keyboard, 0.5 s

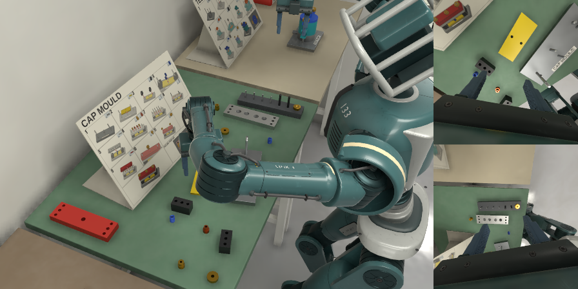R 248 745 1362, 0 100 0, 99 0 -15, 70. L -35 915 898, 0 100 0, 98 0 17, 76. Base. Camera 1046, 0 68 74, 100 -1 0

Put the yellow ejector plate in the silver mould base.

L> d3 f75 w70 e17
